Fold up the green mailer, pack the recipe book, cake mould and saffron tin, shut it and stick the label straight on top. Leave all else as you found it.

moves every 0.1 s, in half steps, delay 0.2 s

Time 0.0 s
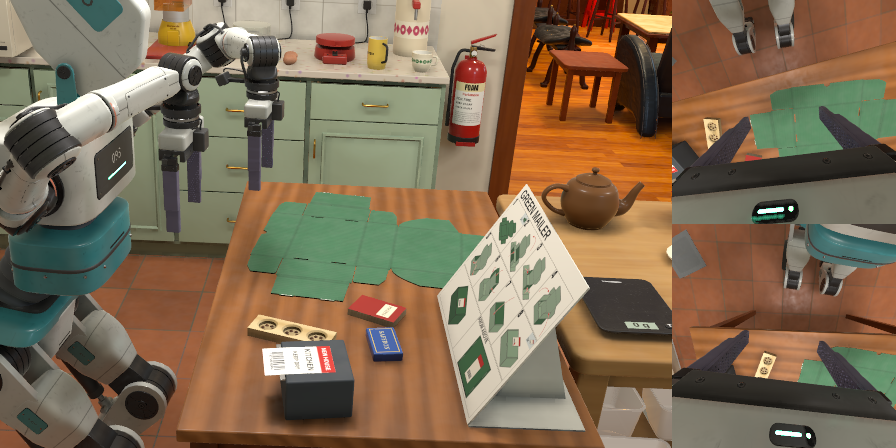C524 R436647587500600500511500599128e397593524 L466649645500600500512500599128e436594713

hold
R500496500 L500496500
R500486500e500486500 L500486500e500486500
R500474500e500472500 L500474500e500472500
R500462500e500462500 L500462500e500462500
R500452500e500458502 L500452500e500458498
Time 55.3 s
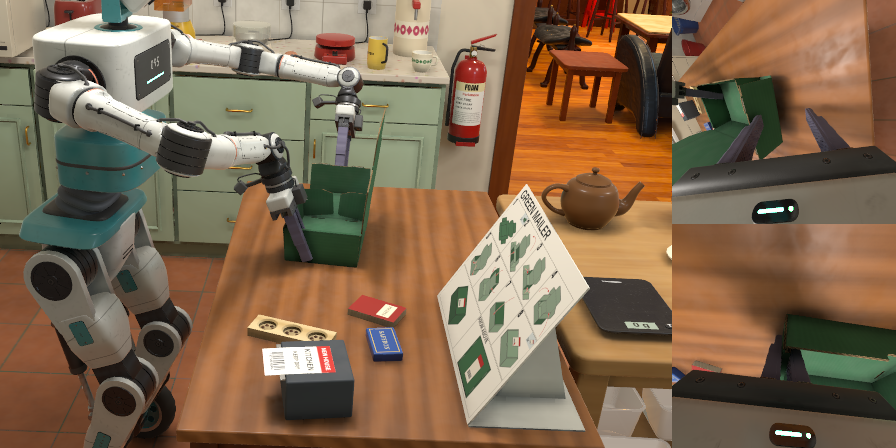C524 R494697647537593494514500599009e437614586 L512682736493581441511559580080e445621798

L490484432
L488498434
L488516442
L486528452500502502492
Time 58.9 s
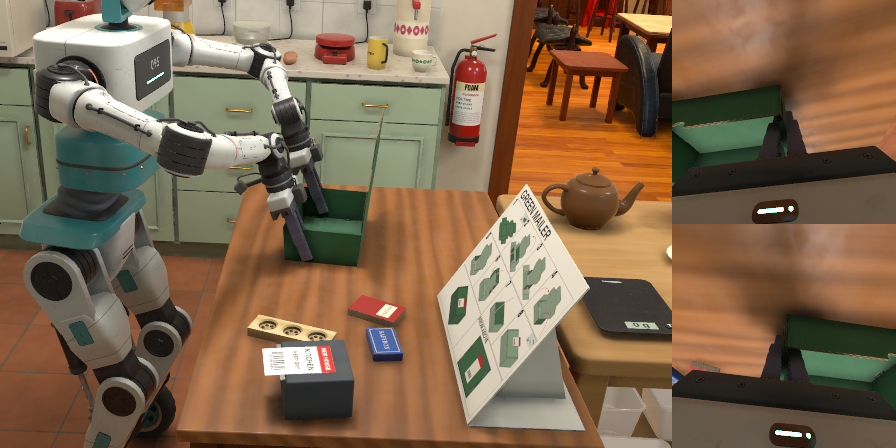C524 R494697648537593495513500599009e437615586 L502695709537593495513500599009e457619783

hold
hold
hold
hold
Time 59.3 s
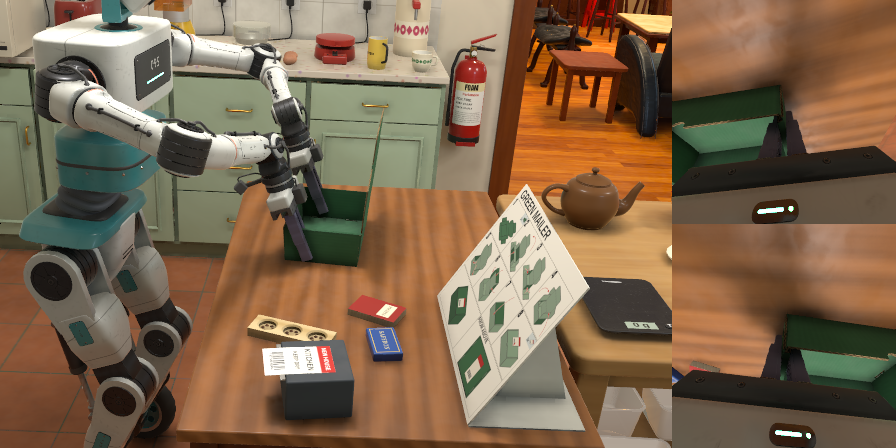C524 R494697648537593495513500599009e437615586 L502695709537593495513500599008e457619783

hold
hold
R500496500
R488460502
R474416504e496452482 L500500500
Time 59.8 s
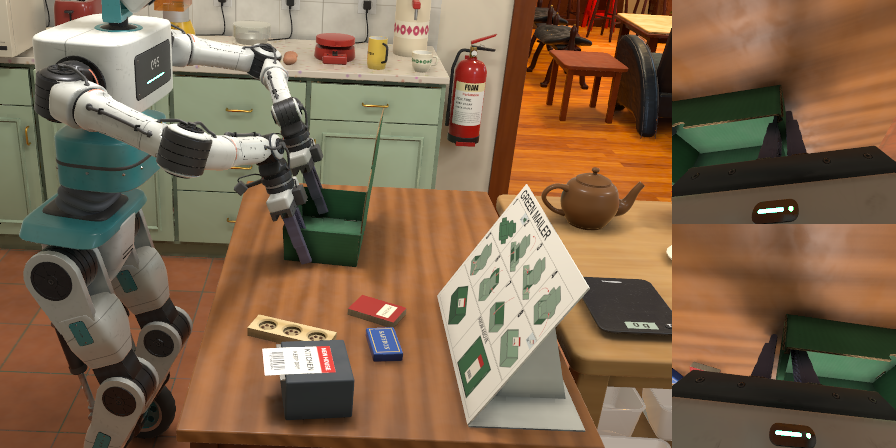C524 R494698648537593495514500599026e437615586 L502695708537593495513500599008e457619783

R466396506 Le502492500
R468398512
R496430542504498508500
R530466578510496518482
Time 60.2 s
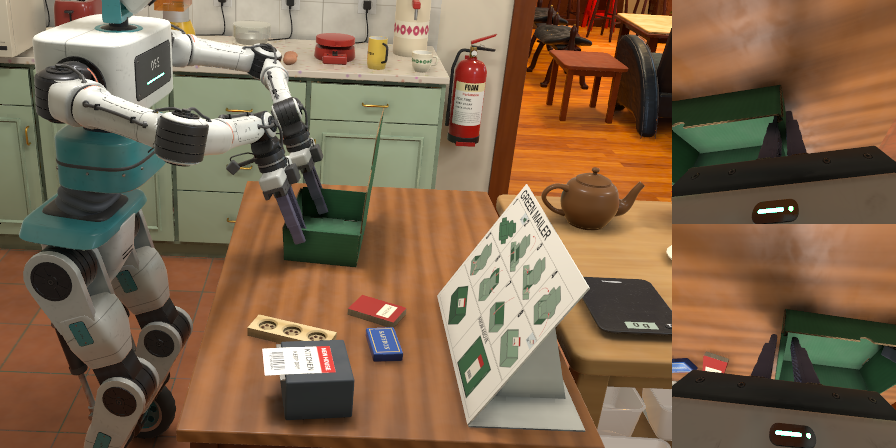C524 R489683648537593495514500599026e436607583 L502695708537593495513500599008e457618783

R548484598512498524500
R550486600514498522474
R550488600516496518500e532502592
R550494602518496514500
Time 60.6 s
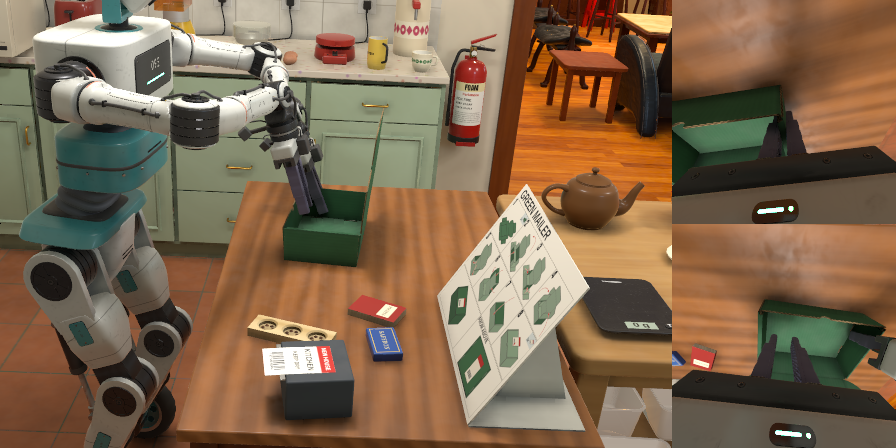C524 R493673663526596501513495599026e442603595 L502695708537593495513500599008e457618783

R552502604520498508500
R550510604522498502500
R550514606524496498500
R550516602524496496500
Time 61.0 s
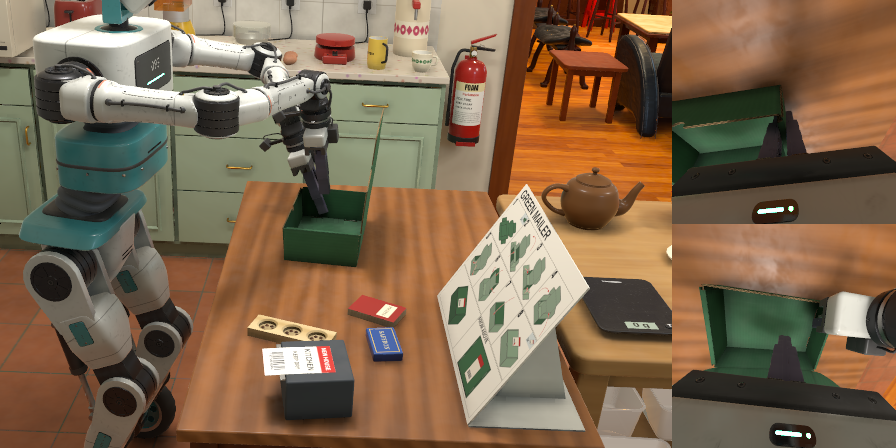C524 R503671685514598514512484598000e448606616 L502695708537593495513500599008e457618783

R534524568
R514530528506500498500
R506528506
R502524500
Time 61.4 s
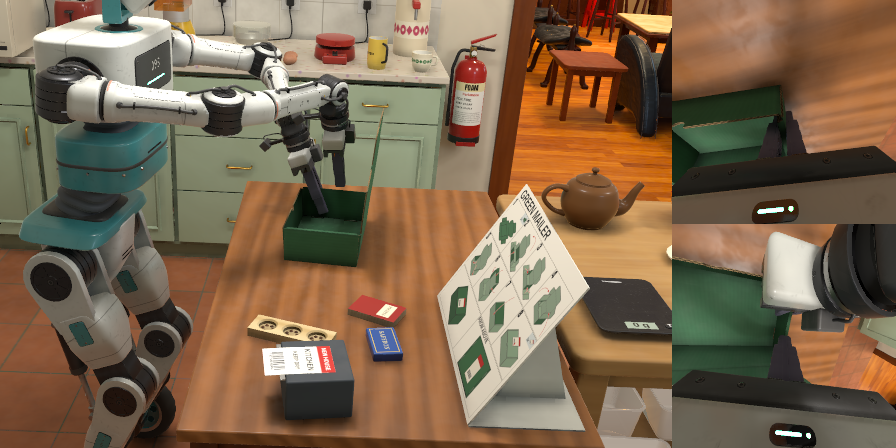C524 R512675705513595528510470595000e447611635 L502695708537593495513500599008e457618783

R500526498
R500538494e498512496
R500550490
R500562486
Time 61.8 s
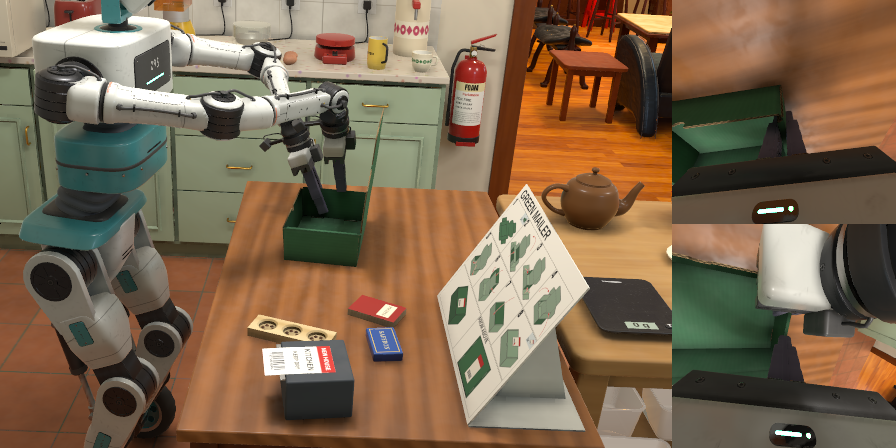C524 R512678706514594531509468594000e447613636 L502695708537593495513500599009e457618783

R498564486
hold
R500564486490502502500
hold
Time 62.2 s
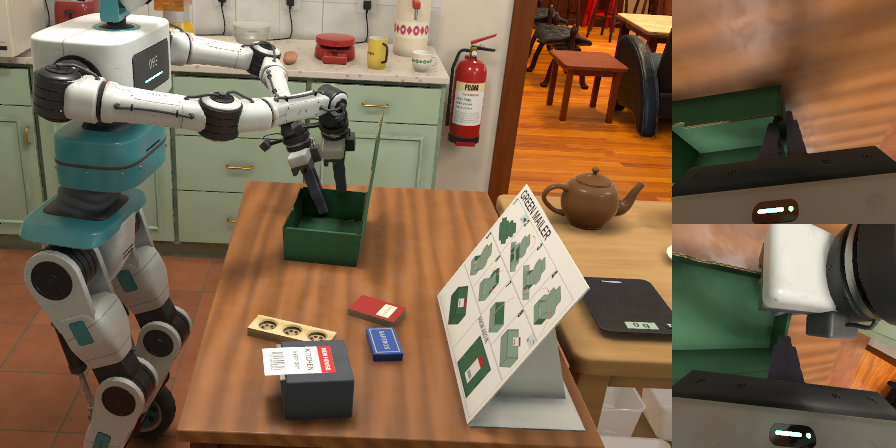C524 R512679706515593533509465593000e447614634 L502695708537593495513500599009e457618782

hold
L500500500500502502508
L500502500
L500506500
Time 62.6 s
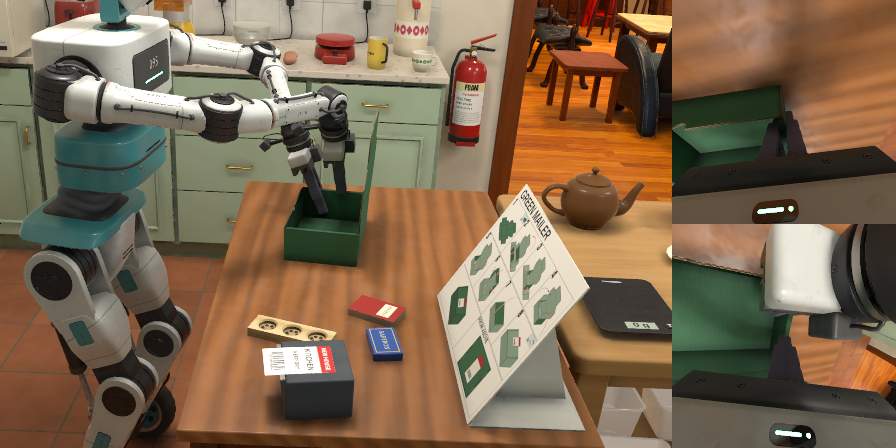C524 R512679706515593533509465593000e447614634 L502695708538593495513500599009e457618783

L500512500
L500518500
L500522500
L500520500500500502508
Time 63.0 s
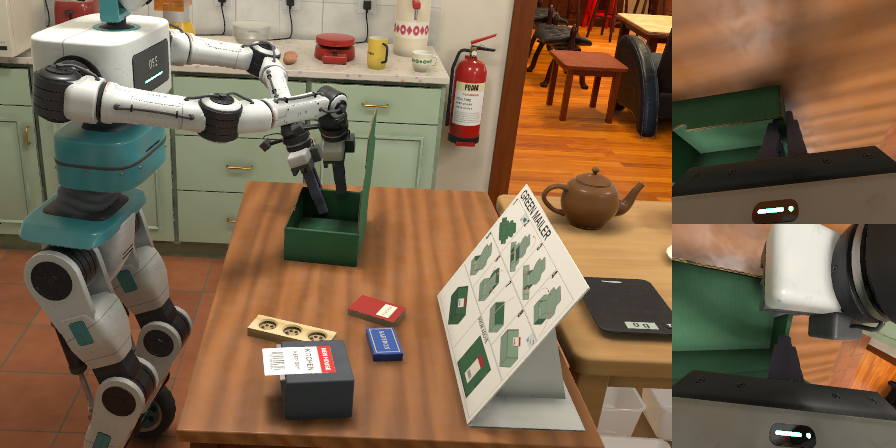C524 R512679706515593533509465593000e447614634 L502695708538593495514500599010e457618783

hold
hold
hold
R500560486
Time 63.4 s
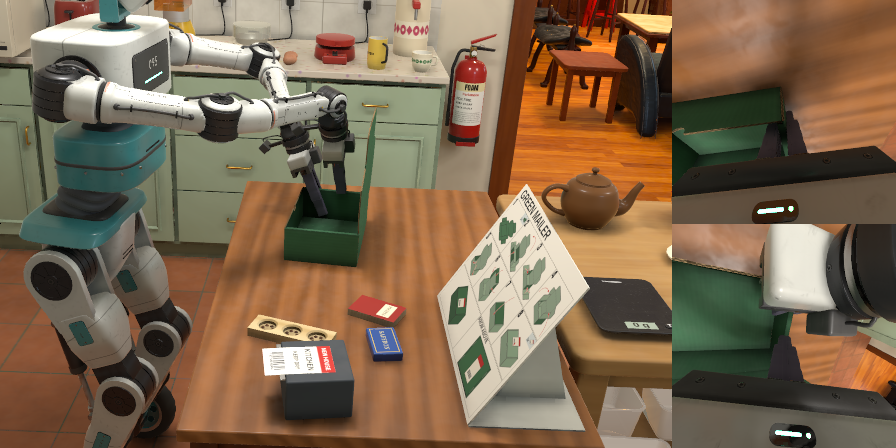C524 R512679706515593533509465593000e447614634 L502696708538592495513500599010e457619783

R498562486
hold
hold
hold
L502510500500500502509
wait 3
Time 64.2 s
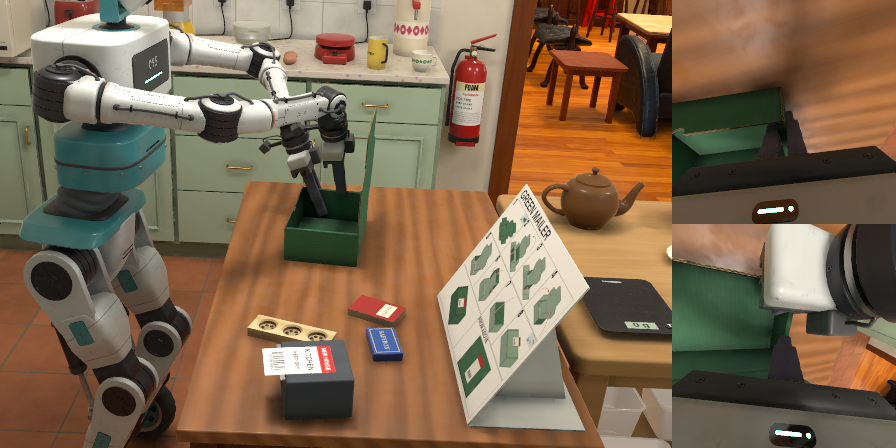C524 R512679706515593533509465593000e447614633 L502696708538592495513500599010e457619782

hold
hold
L502510500
hold
hold
R498564486
hold
hold
hold
hold
L502510500500502502516
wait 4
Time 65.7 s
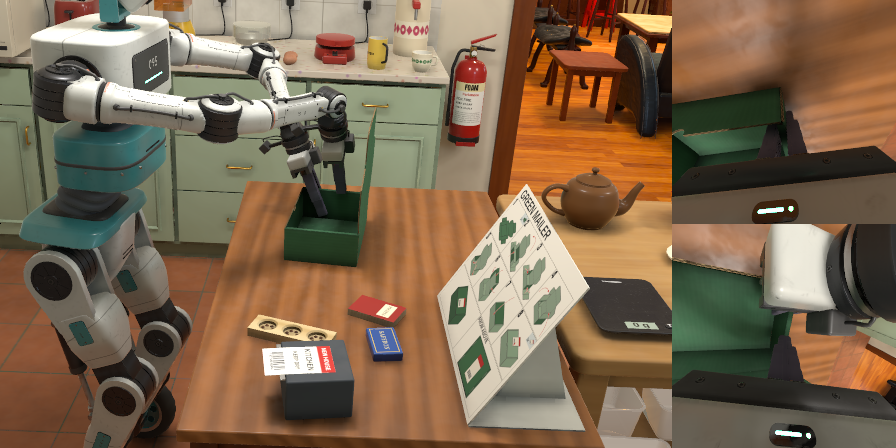C524 R512679706515593534509465593000e447614633 L502696708538593495514500599013e457619783

hold
R498548484
R498516484
R498488484
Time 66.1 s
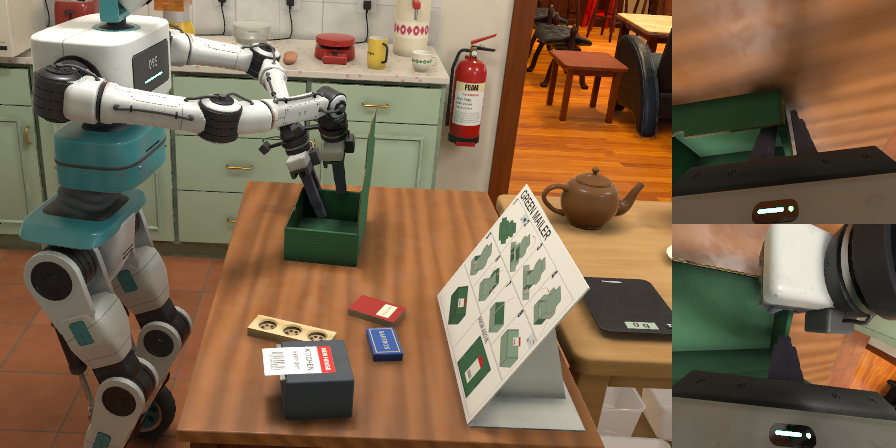C524 R512679706515593533509465593000e447614633 L501697708537593495514500599026e457619782

R500462490
R492452472490500498500 L490474500
R478468430480502500500e504468446 L476434504
R470482398474502502513e500466426 L468406506
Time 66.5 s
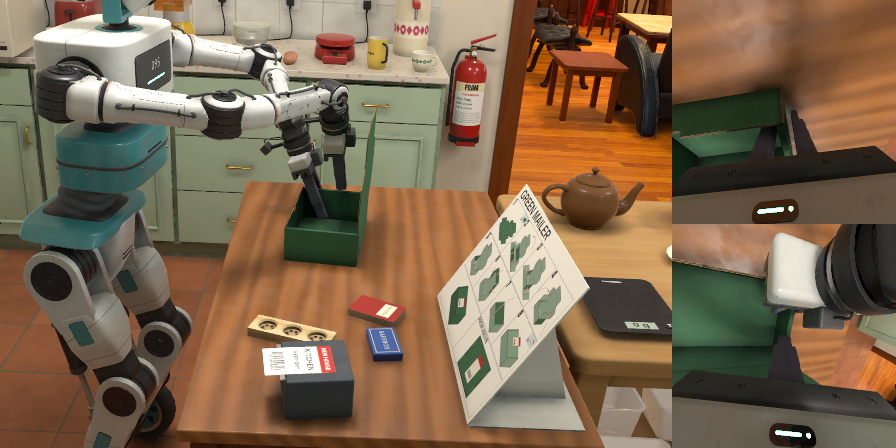C524 R512674703514595529510469595000e448612632 L502697708537593495514500599026e457619783

R466486388472504502500e498468428 L464400506
R466486390472504502520e494470432 L452418516502500508500
R466486392472502502500 L432450536504500520500
R454488398478502504500 L418468548506502528500
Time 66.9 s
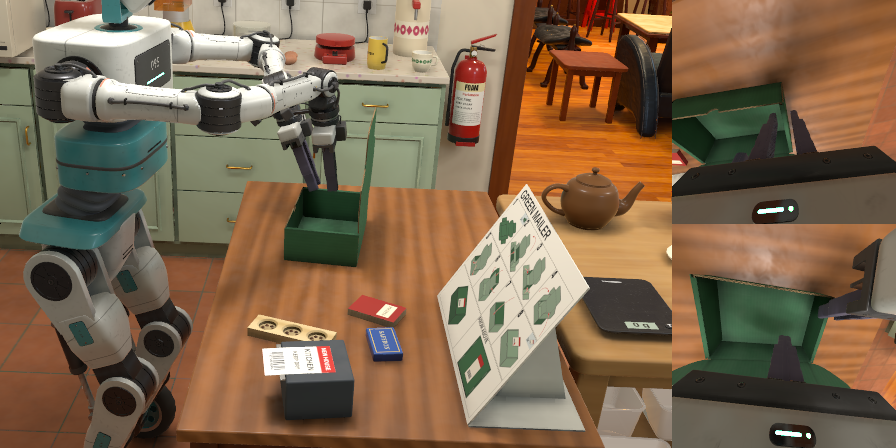C524 R505670682515598511512487598000e448605618 L494677709537593494514500599026e456611787

R432494410490502506500 L412474552506504532500
R420498418498502506500 L418476548506504532500
R416500420500502506500 L426480542504502528500
R416500422500502508500e454494410 L444486532504500522500e486496514
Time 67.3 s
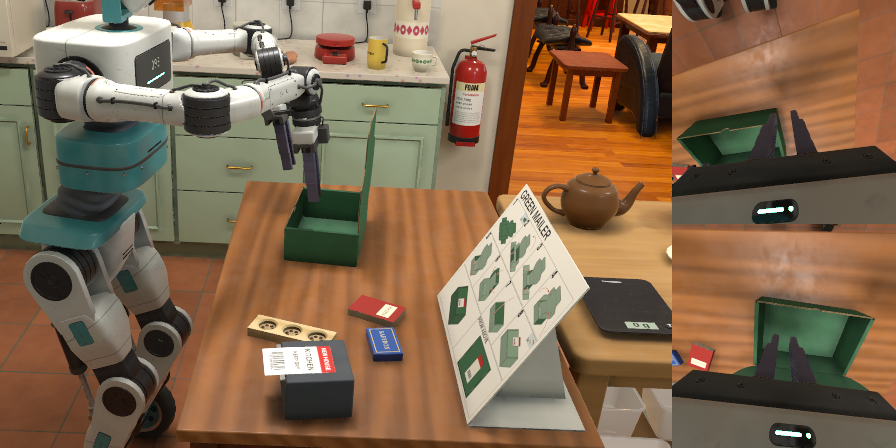C524 R494667661513599499514499599020e445601602 L477669720517598497516500599026e451606794

R416500424500502508500e446492412 L466492520504500514500e492488512
R416500422500502506500 L484496510
R414500422500502506500
R414500424500502508500 L500502500500500502500
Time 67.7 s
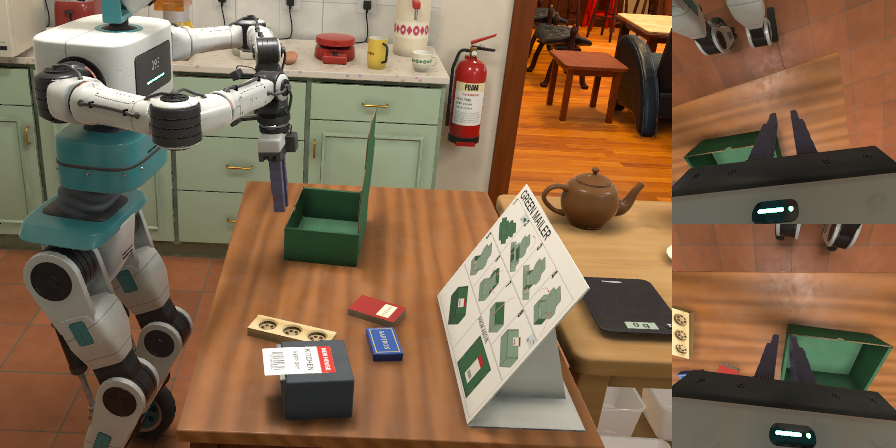C524 R476667644510599499515500599020e434600581 L466666726504600499517500599026e447604799

R416500424500502508500
R422500428500500508500 L500502500
R430500436500500506500
R448500452500502504500
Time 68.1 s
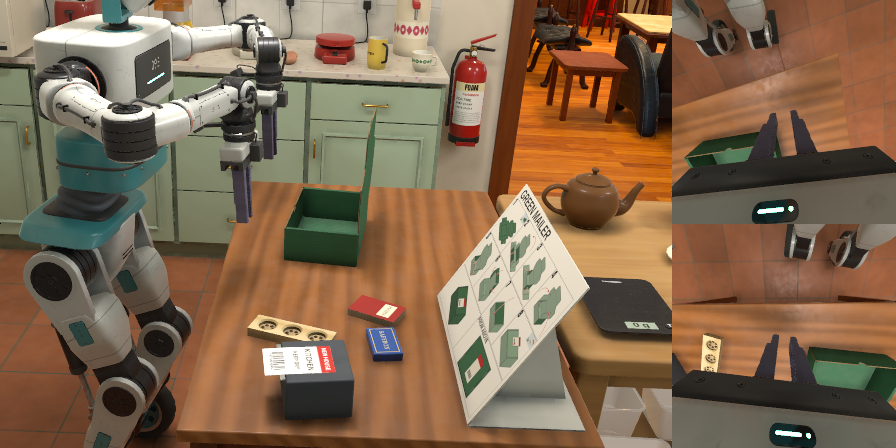C524 R458666627506600499517500599020e418601564 L466666726503600499517500599026e447603799

R468500472
R486500488500500504500
R496500496
hold
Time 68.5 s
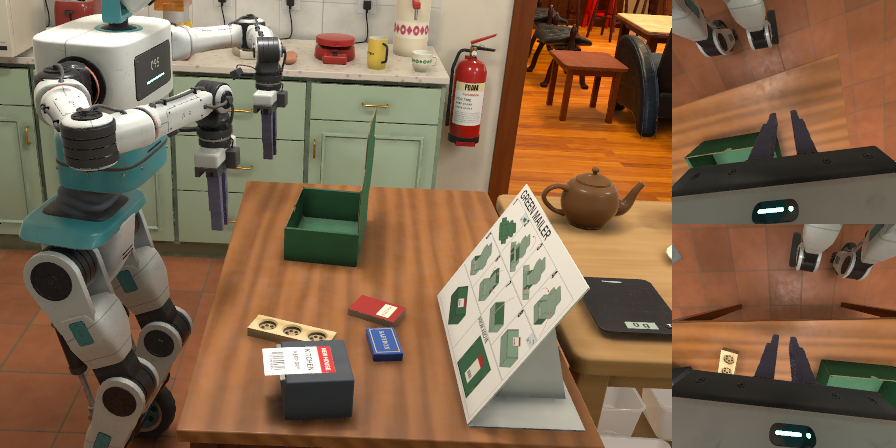C524 R448666618504600499517500598020e404601556 L466666726503600499517500599026e447603799

hold
R500502500
B501500504
B503500517
B505500534
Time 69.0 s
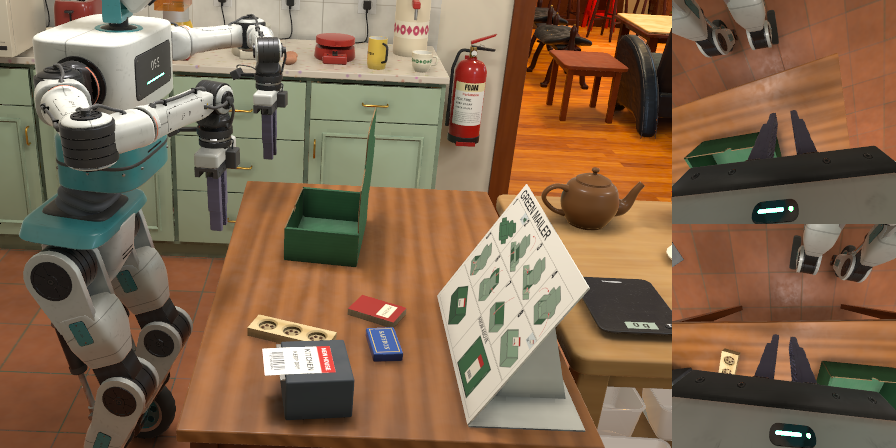C524 R448666617503600499517500599020e404601555 L466666726503600499517500599026e447603799

R502500502 B507500550
L500500504 B509501559
B509501563
B509501561
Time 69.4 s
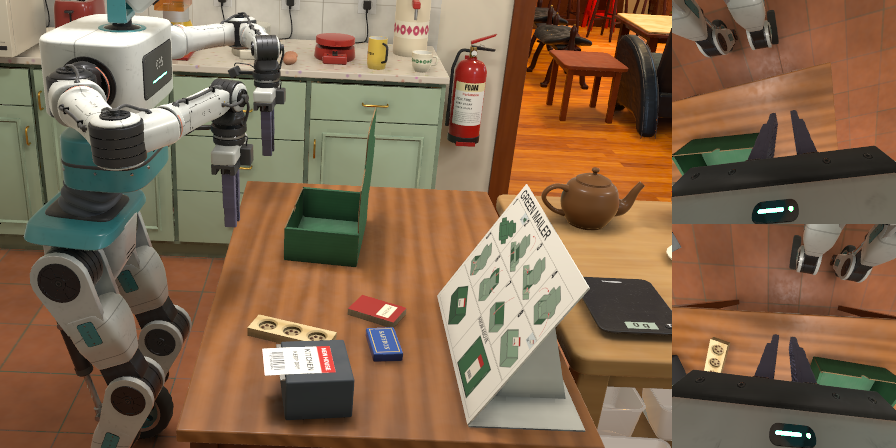C524 R456666625503600500508500600020e418602559 L464666734503600500507500600026e438603805

B508500554
R500500500 B506500541
L500502498 B503500524
hold
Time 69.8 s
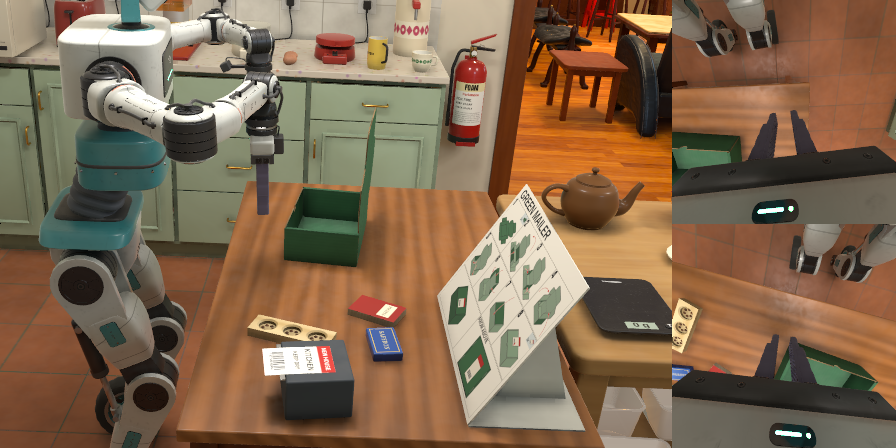C524 R470666642503600500489500599020e445602570 L458666751504600500489500599026e418603816

R498500498 L500500498
hold
hold
R500500500
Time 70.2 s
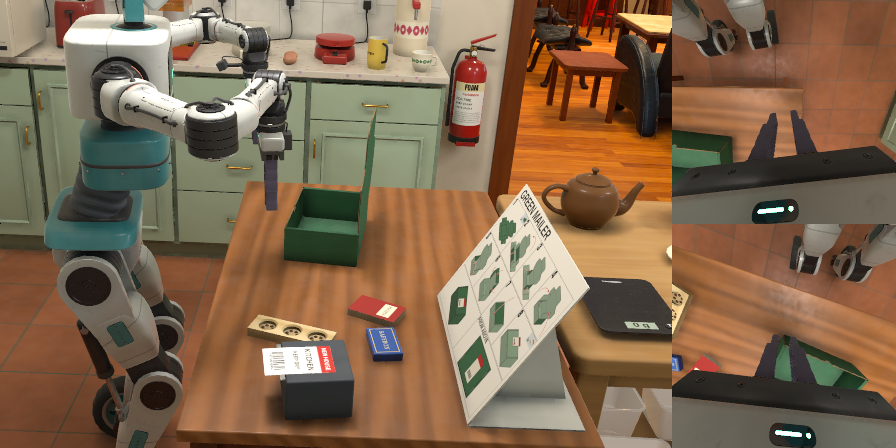C524 R472666646503600500485500599020e451602573 L456666754503600500485500599026e414604818

hold
hold
R540512464502482496500
R580526428506464492538
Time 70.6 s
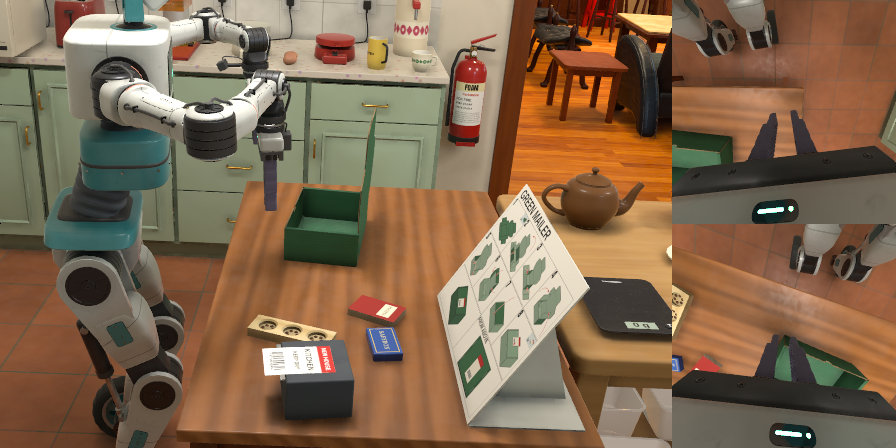C524 R472666646503600500485500599020e450602573 L456666754503600501485500599026e414603818

R592532412508456492500
R594530412506456492540
R594530414506456490540
R594530414506456490540
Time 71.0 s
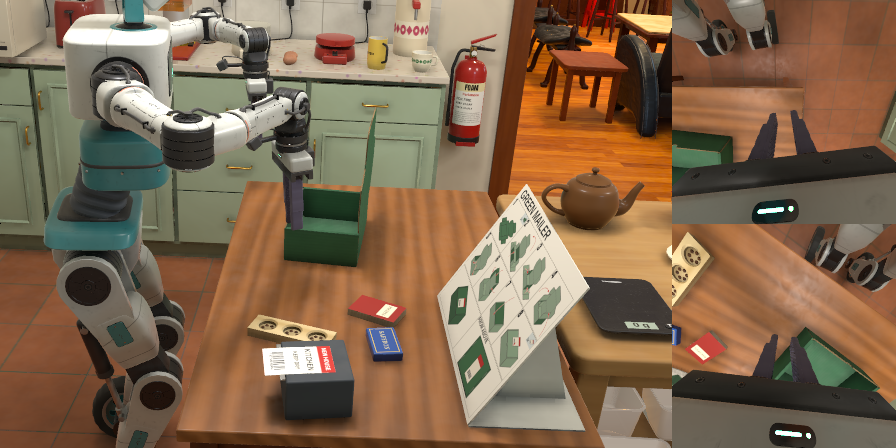C524 R488671631507600506460497592034e442604566 L456666754503600501485500599026e414603818

R594530412506456490532
R594530414506458490531e506504504
R594530414504458488500
R592530416504458488512
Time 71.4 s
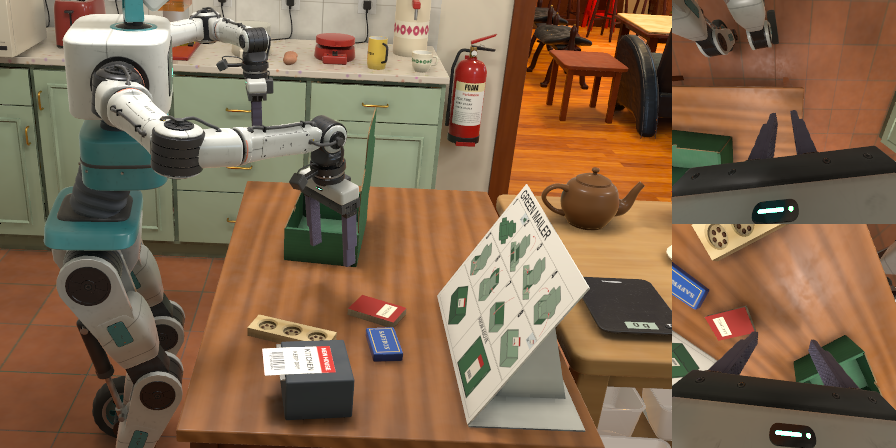C524 R509678612509599514432496573105e438606563 L456666754504600500485500599026e414603818

R576536430504464490500
R560540448504472492500
R534534472502484494500
R512526492
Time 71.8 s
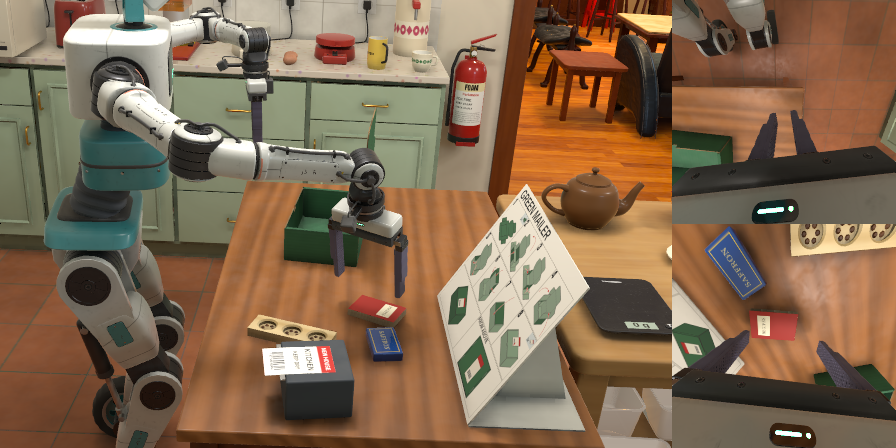C524 R526685595511597521414498551126e444609568 L456666754503600501485500599026e414603818

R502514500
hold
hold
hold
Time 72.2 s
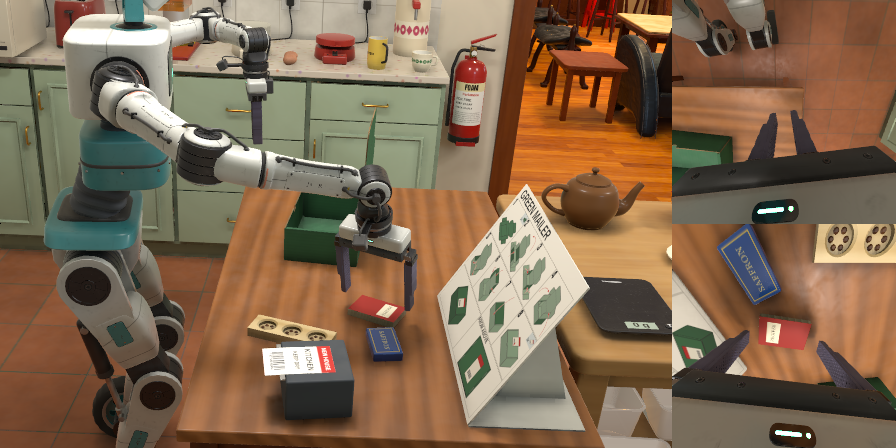C524 R529690593511597522412500547126e448612571 L456666754503600501485500599026e414603818

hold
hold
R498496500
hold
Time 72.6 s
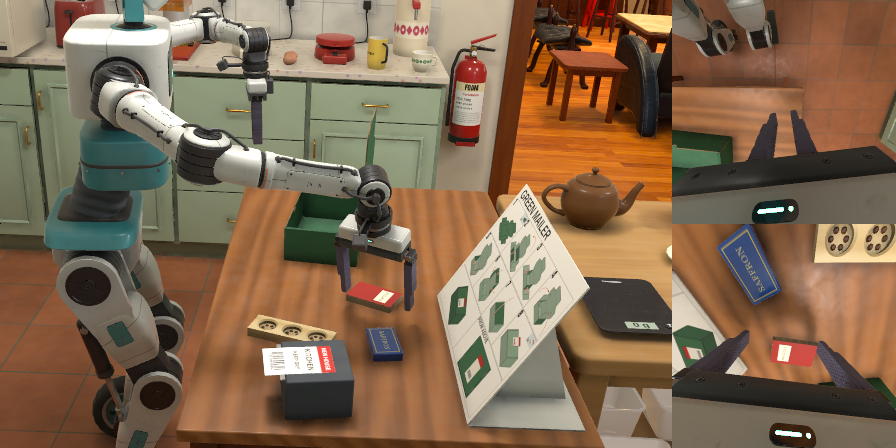C524 R529690593512597522412500547126e447612571 L456666754503600501485500599026e414603818

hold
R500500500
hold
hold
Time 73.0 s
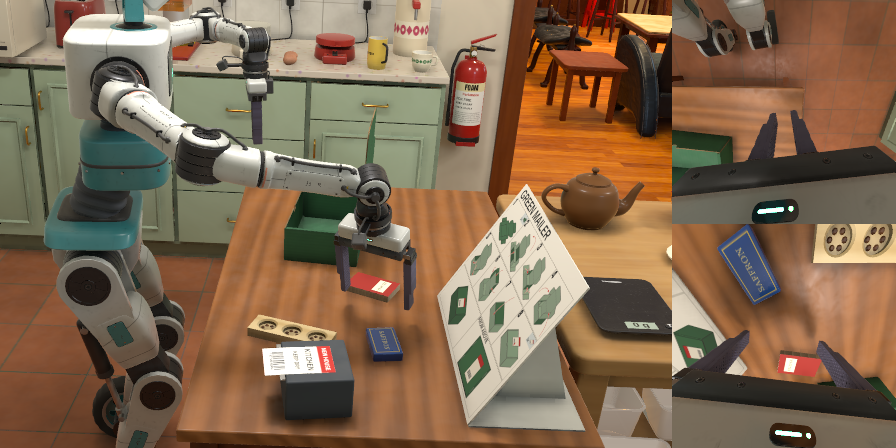C524 R529690593512597522412500547126e447612571 L456666754503600501485500599026e414603818

R500500526
R498500568
R498502590e514496512
R498502584e520494516
R498500560500498502500
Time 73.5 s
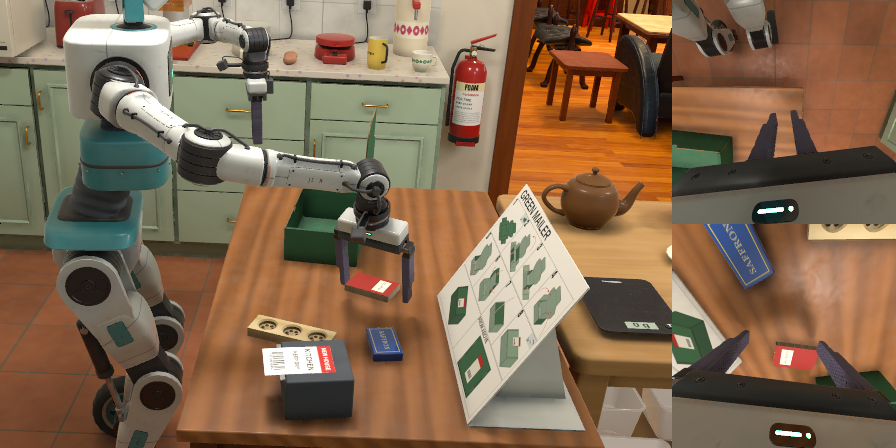C524 R528690602512597522412500547126e448612571 L456666754503600501485500599026e414603818

R498500534
R500500516
hold
R500500500
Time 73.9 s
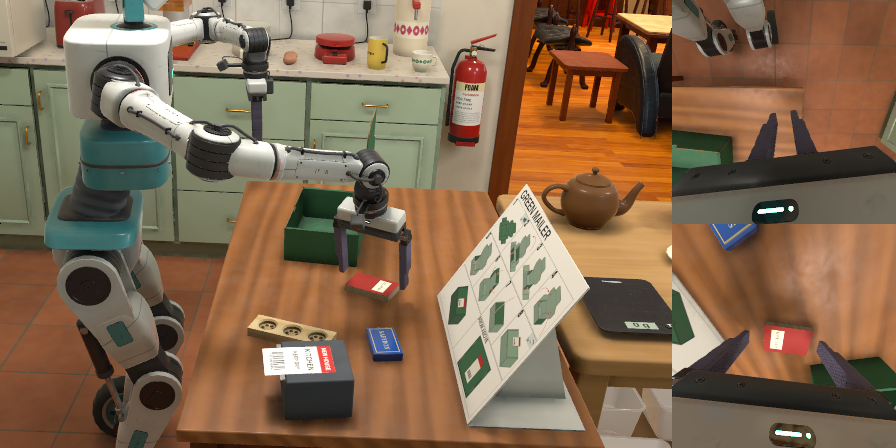C524 R528690614511597521411499546126e451611574 L456666754503600501485500599026e414603818

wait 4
R500500498
hold
hold
R500502502
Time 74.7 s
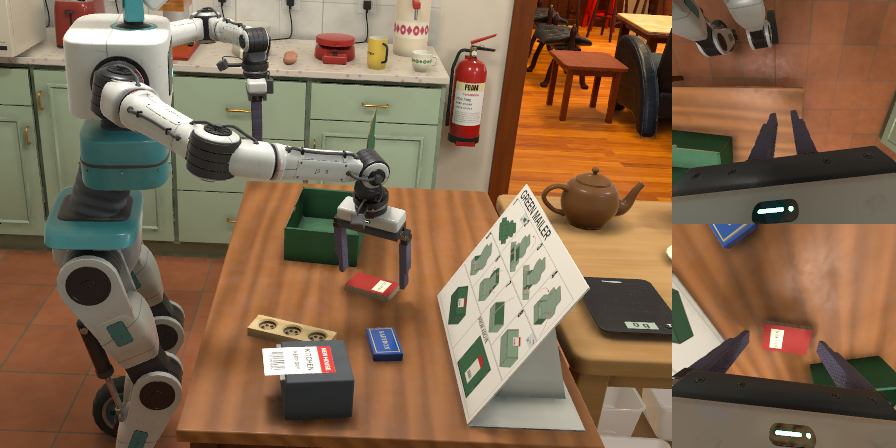C524 R528690614511597522411499546126e451611575 L456666754503600501485500599026e414603818

R498504514
R498510524
R500524518
R500536506
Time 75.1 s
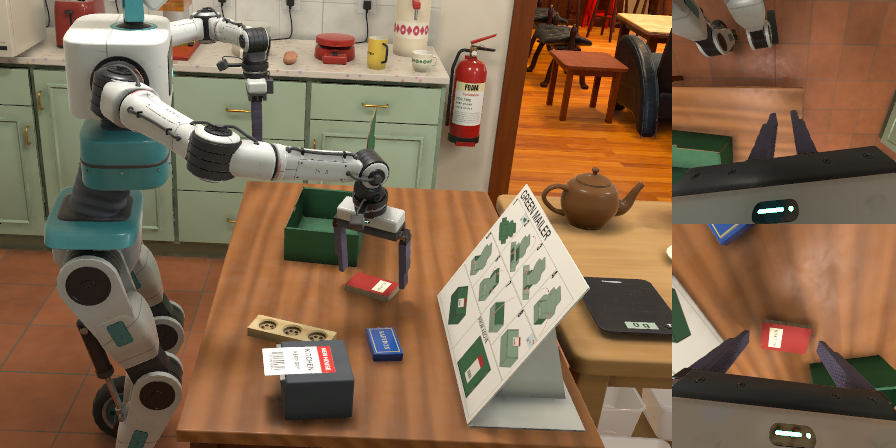C524 R528690616511597522411499546126e451612575 L456666754503600501485500599026e414603818

R500536500
R500526500500500498469
R500514500
hold
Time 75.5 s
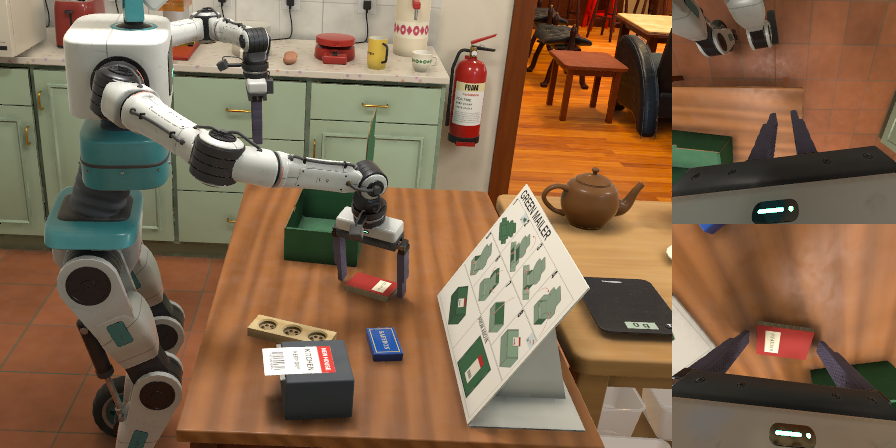C524 R528697617511597522411499546126e452614576 L456666754503600501485500599026e414603818

hold
hold
hold
R500490500
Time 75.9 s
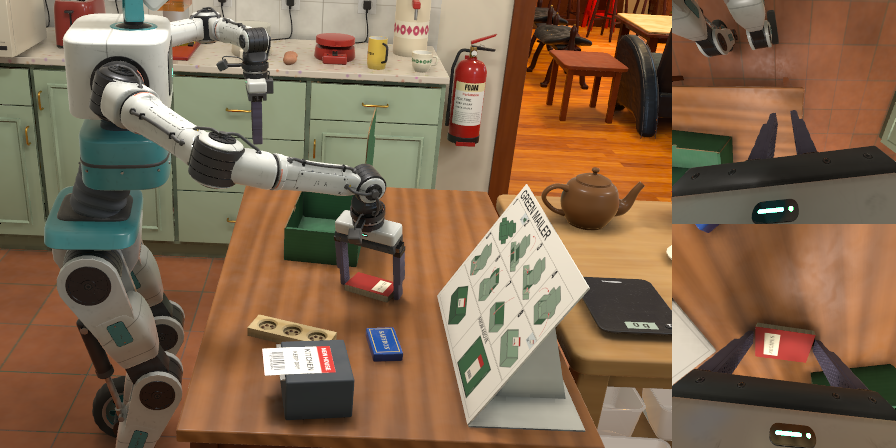C524 R528699617511597522411500546101e452615576 L456666754503600501485500599026e414603818

R502446502
R502402500500500500494
R500392500
R498410500e500460494
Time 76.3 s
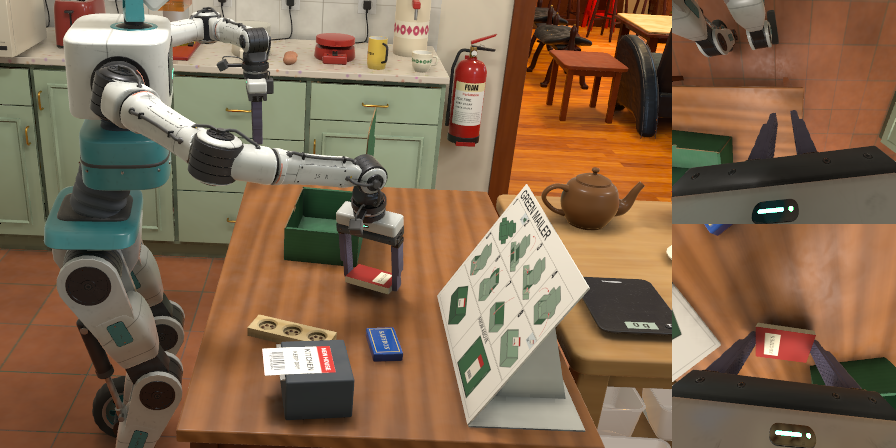C524 R528691617512597522411500546099e452613576 L456666754503600501485500599026e414603818

R500442500e500474498
R500468500e502488500
R500488500
hold
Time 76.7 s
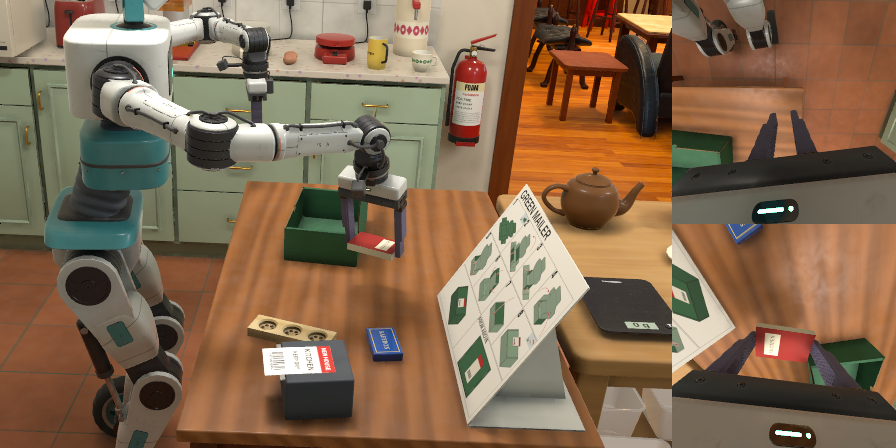C524 R528674617511597522411500546099e451606574 L456666754503600500485500599026e414603818

hold
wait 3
R500500502
hold
hold
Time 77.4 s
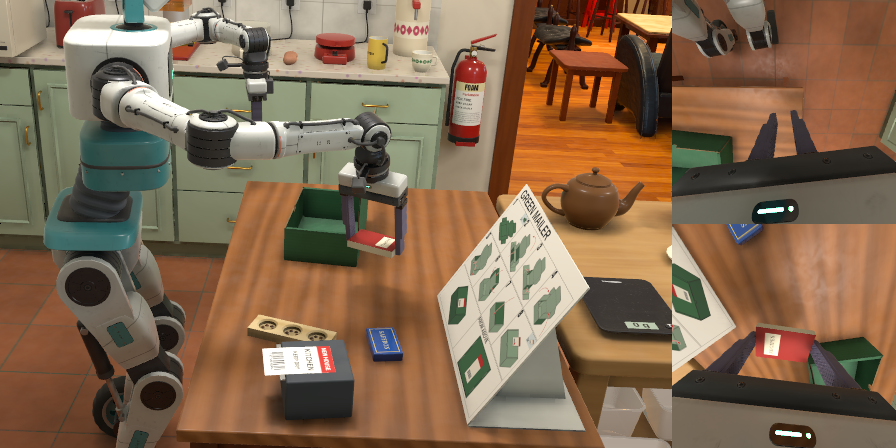C524 R528673617511597522411500546099e451605574 L456666754503600501485500599026e414604818

hold
R528494456500514500500
R546488414500528500500
R506486414500536500500
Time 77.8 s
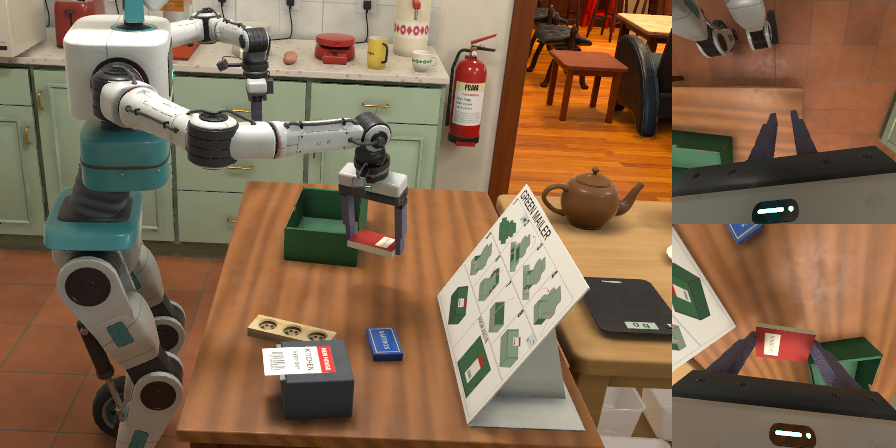C524 R529673616511597521412500547099e451605574 L456666754503600500485500599026e414604818

R450490438500540500500
R408492474500538498500
R390498508500532500500
R394500546500530502500
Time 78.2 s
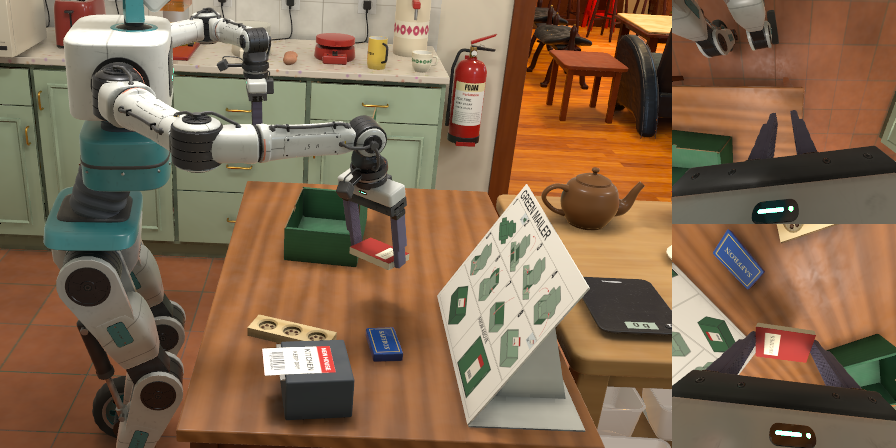C524 R526670600517597517429500570099e445605568 L456666754503600500485500599026e414604818

R404500574502530504500
R414500588500530504500e486494492
R426500594500530502500e510492504
R456502606502530502500
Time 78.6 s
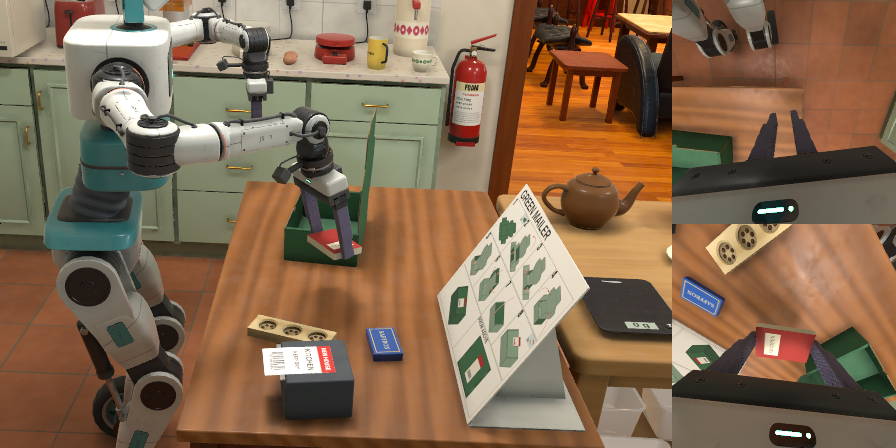C524 R504670611521597513447501585099e429604559 L456666754503600500485500599026e414604818

R488504614502532502500
R516504616500532502500
R534504616502530502500
R540504616502530500500e600498596
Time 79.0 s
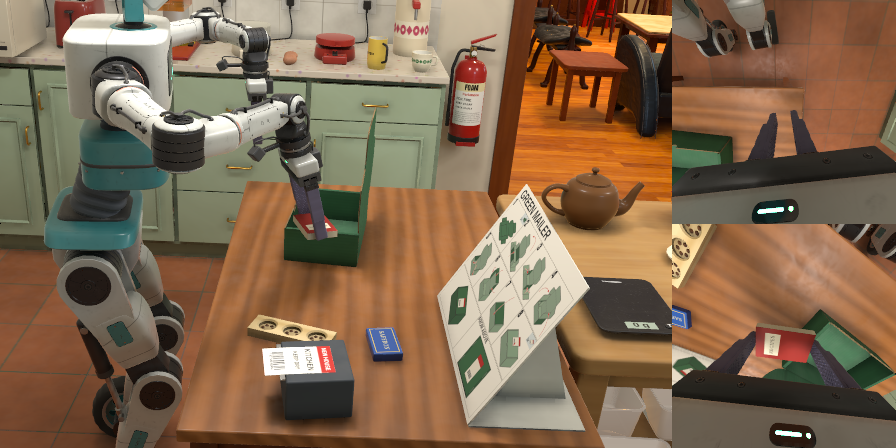C524 R496671634523597507469500595099e438604564 L456666754503600501485500599026e414603818

R542504614500530498500
R542502614500530498500
R540504616502528500500
R540506616502528498500
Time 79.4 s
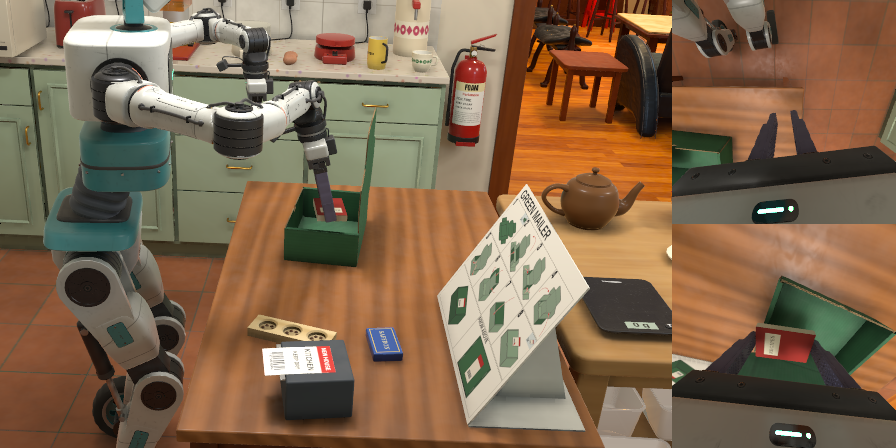C524 R505672660524597501492501600099e461604585 L456666754503600501485500599026e414604818

R538512606502528498500
R526542566502518498500e518520576
R516576520e504532530
R510594498e498542508
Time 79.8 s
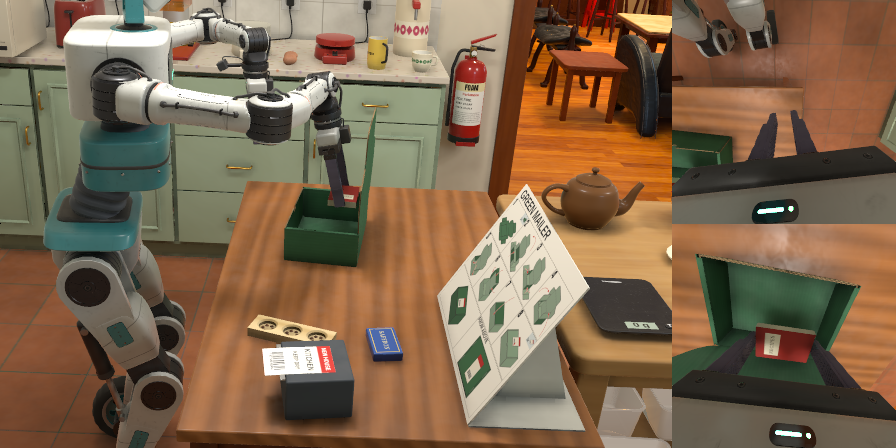C524 R513674684523597497513500599099e472607612 L456666754503600501485500599026e414604818

R506594496e496542504
R504570498e496534506
R502544498500500500510
R500520498500500500509
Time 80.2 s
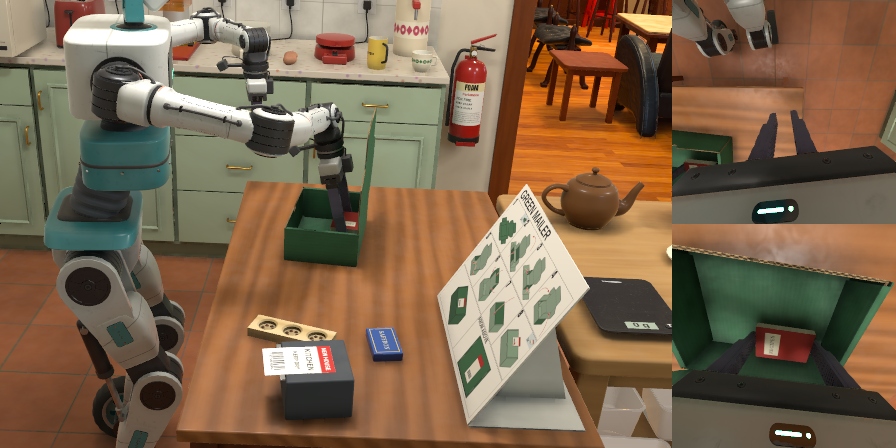C524 R515694684524597497514500599099e473614617 L456666754503600501485500599026e414604818

hold
R500500500
hold
hold
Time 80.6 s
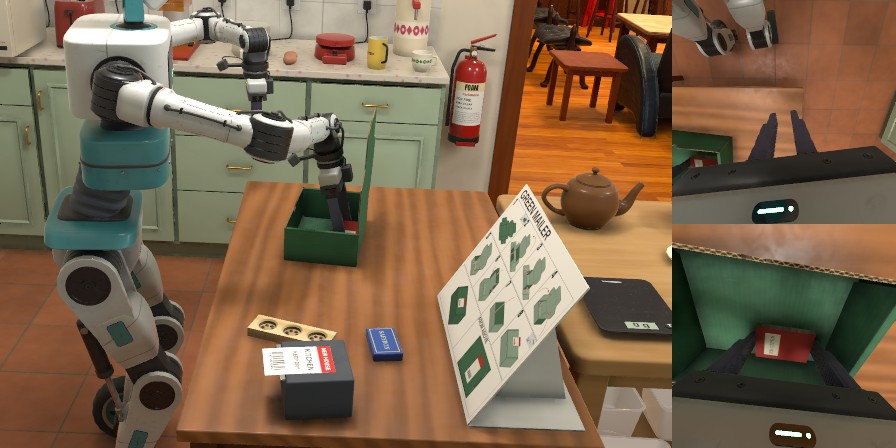C524 R515698684524597497514500599103e472618618 L456666754503600500485500599026e414603818

R498492500
R496452500
R494408500
R494388500
